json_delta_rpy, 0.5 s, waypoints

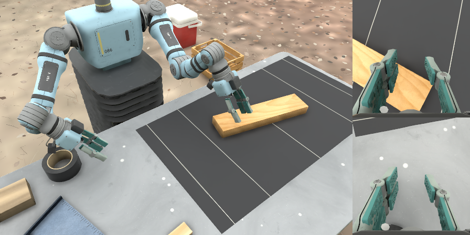R 462 -258 84, 25 57 -79, 95 -29 10, 45. L 615 209 116, 53 19 -82, 26 -96 -6, 45. Camera 1080 -362 772, -61 39 -69, 56 83 -2

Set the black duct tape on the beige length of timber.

{"right": {"position": {"x": -108.7, "y": -107.6, "z": 8.1}, "rotation": {"roll": -7.4, "pitch": 7.6, "yaw": 5.1}}, "left": {"position": {"x": 7.0, "y": -40.5, "z": 10.2}, "rotation": {"roll": 3.7, "pitch": -1.6, "yaw": -20.3}}}
